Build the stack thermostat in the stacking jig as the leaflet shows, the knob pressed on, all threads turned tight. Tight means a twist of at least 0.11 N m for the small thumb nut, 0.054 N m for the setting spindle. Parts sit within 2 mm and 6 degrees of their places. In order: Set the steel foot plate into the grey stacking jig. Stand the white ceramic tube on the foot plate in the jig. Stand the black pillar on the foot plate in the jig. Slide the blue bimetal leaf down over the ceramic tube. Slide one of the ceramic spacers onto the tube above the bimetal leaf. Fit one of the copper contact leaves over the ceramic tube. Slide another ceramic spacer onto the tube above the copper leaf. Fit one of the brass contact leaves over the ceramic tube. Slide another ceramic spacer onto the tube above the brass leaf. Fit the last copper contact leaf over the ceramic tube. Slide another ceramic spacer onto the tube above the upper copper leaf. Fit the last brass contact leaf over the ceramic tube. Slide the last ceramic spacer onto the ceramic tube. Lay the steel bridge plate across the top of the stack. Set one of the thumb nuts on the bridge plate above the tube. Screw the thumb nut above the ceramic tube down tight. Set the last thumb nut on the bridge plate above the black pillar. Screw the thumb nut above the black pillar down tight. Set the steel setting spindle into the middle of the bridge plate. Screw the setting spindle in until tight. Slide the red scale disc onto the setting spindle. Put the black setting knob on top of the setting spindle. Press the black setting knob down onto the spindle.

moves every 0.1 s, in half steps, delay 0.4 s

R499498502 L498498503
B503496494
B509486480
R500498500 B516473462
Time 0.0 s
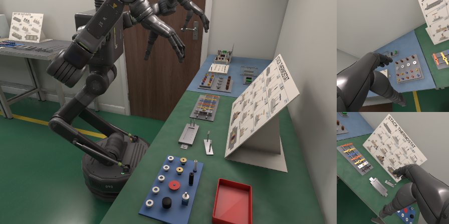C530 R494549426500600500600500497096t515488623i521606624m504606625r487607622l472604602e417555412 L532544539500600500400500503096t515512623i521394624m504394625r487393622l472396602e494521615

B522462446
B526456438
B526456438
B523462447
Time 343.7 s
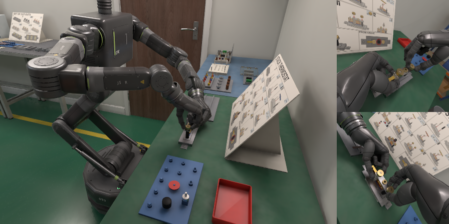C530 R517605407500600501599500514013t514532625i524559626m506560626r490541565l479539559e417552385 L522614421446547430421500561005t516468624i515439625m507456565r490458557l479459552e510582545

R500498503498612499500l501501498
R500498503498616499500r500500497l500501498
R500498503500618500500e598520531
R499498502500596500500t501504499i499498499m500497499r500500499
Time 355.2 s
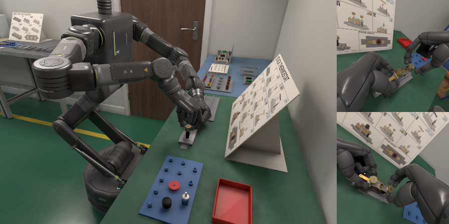C530 R517605407499600499598501483023t515528624i524566625m506566625r491540563l478539557e419551385 L522614421446547430421501561005t515468624i515439625m507456565r490458557l479459552e510582545

Rt500499500i500495500m500494500
R499498502500514500500i500495500m500497500
R499498502499544502500t500501500i500499500m500498499
R498500503499572502500t500507498i499499499m500497498r500501499l501500499
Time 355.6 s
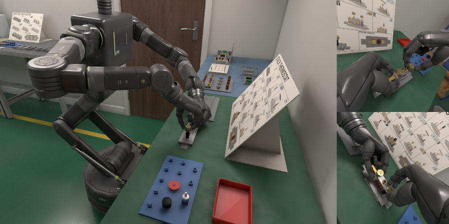C530 R517605407500600500597500524016t515531624i524562625m506562626r490540566l478539560e418552385 L522614421446547430421500561005t515468624i515439625m507456565r490458557l479459552e510582545

R498498503500590500500t501509498r500500497l501500497
R500498503500598500500t501509498i499497499m499495498
R500498503500608500500t501507498m499494498r500500497l500500497
R500498503498614499500r500500497
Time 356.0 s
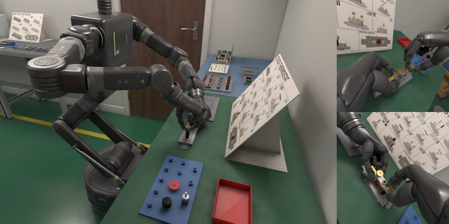C530 R517605407500600500600500508015t515530625i524559626m507560626r490540566l478539560e418552385 L522614421446547430421500561005t515468624i515439625m507456565r490458557l479459552e510582545

R500496503498618499500i500497499l500500498e590518523
R500496503500618500500r500500497l500501498
R499496504500596500500t500504500i500499500m500497499r500500499l500500499
R499498504499552502500t500501500i499500500m500501500r500500501l500500501
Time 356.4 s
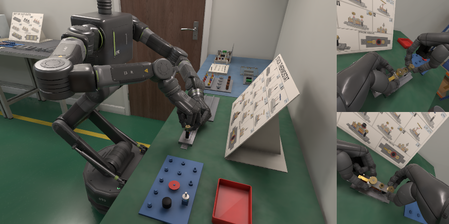C530 R517606407500600501584501446013t515532624i523559625m506560626r491540562l479540556e427555386 L522614421446547430421500561005t515468624i515439625m507456565r490458557l479459552e510582545

R498498503499518502500t500499500i500501500
Rt500498500i500502500m500501500
Rt501498500i500503500m500502500
Rt500497500i500503500m500503500
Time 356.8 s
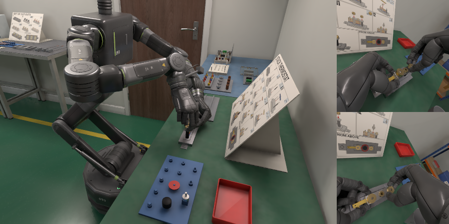C530 R517606407501600500531500405014t515531624i524559625m506560626r491540560l479540554e441558391 L522614421446547430421500561005t515468624i515439625m507456565r490458557l479459552e510582545

Rt500498500i500504500m500504500r500500501l500500501
Rm500503499r500500502l500500502
Rr499501503l501499503
Rr499501503
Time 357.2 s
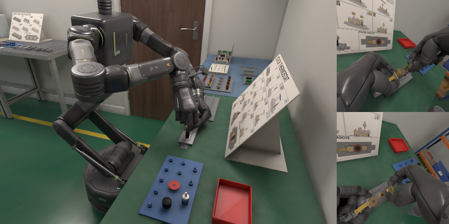C530 R517606407500600500527500404018t515529624i523562625m506563626r491540561l479540556e442558392 L522614421446547430421500561005t515468624i515439625m507456565r490458557l479459552e510582545

Rr500500502l500500502
Rr500500502l500500501
hold
hold
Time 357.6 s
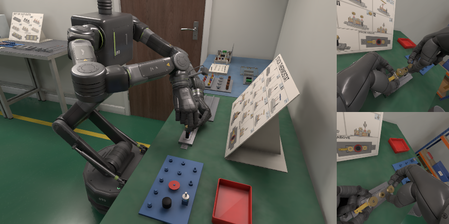C530 R517606407500600500527500404023t515528624i523565625m506566625r490540564l479539558e442558392 L522614421446547430421500561005t515468624i515439625m507456565r490458557l479459552e510582545

R499494502500456500500
R499490502500414500500e423478469
R497488500500386500500e400472465
R497492500500384500500e404474473
R499496502500386500500
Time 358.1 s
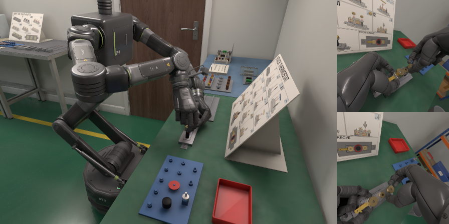C530 R517606407500600500534500406023t515528624i523565625m506566625r490540566l479539560e441558391 L522614421446547430421500561005t516468624i515439625m507456565r490458557l479459552e510582545

R499498502501390498500m500499500
R500498503501396498500
R500500500501404498500
R500500500500418497500t500504500i500496500m500496500
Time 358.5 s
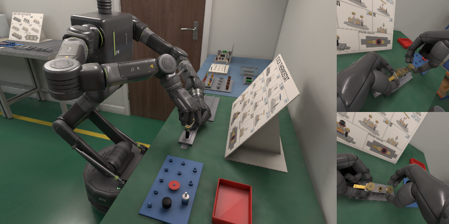C530 R517605407499600500589501454023t515528624i523565625m506566625r490540566l479539560e423553386 L522614421446547430421501561005t515468624i515439625m507456565r490458557l479459552e510582545

R500500500500450497500t500505500i500495500m500495500
R499500502t500505500i500495500m500495500
R500500503500496500500t501500500i500495500m500495500
R499500504500510500500t500499500i500494500m500499500
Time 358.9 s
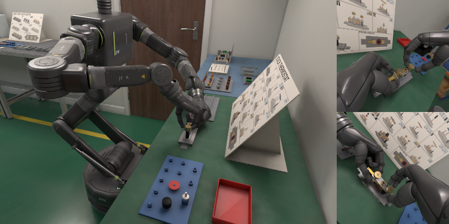C530 R517605407499600500600501509023t515528624i523565625m506565625r490540566l479539560e418552385 L522614421446547430421500561005t515468624i515439625m507456565r490458557l479459552e510582545

R498500503500538500500t500502499i500499499m500499499
R496500502500568500500t500508498i500499499m500498499r500500499l500500499
R499498502500590500500t501509498m500497499r500500497l500500497
R500498503500600500500i499497499m500496498l501500497
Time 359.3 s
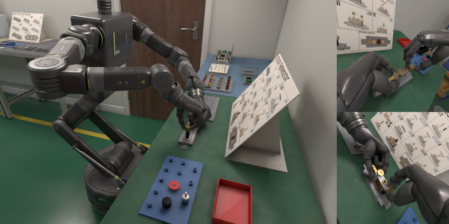C530 R517605407500600500597500523014t515530625i524559626m506560626r490540566l479539560e418552385 L522614421446547430421500561005t515468624i515439625m507456565r490458557l479459552e510582545

R500496503500606500500r500500497
R500496503500614500500r500500497l501501498
R500496503500616500500m500496499l500500498e590516523
R500498503498618499500r500500497l500500498
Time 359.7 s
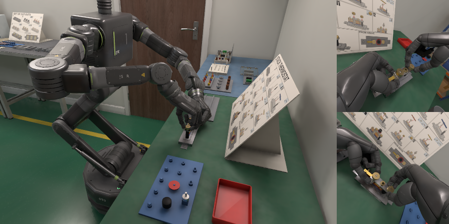C530 R517606407499600500598501480012t515533624i524559625m506560625r490540564l478539558e418553385 L522614421446547430421501561005t515468624i515439625m507456565r490458557l479459552e510582545

R500496503498598499500t501504499i500498499m500498499r500500499l500500499
R500494503499558502500t500501500i500499500m500500499r500500501l500500501
R499494502499504502500t500499500i500501500m500501500
R497492500499444502500t500498500i500502500m500501500
